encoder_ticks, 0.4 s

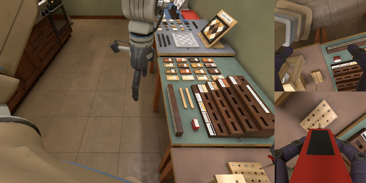R joints 103 30 -126 78 -64 18 62, 456 -324 245, -1 1 -100, 25 97 0, 34, tips 0 -27 145, 0 24 146. L joints 123 25 -102 107 -83 29 7, 361 194 422, 0 -1 -100, 96 28 -1, 100, tips 0 59 146, 0 -58 146. Torso joints 650. Base. Camera 85 40 738, 57 35 -74, 52 -86 0
3221,2392,616,2932,1325,2249,2755,34,0,-27,145,0,24,146,3443,2336,888,3270,1101,2374,2125,100,0,59,146,0,-58,146,650,0,0,2048

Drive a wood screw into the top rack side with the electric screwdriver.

3071,2292,610,2598,1361,2319,2649,19,0,12,126,0,-28,110,3442,2337,889,3273,1102,2373,2128,100,0,59,146,0,-58,146,652,0,0,2048
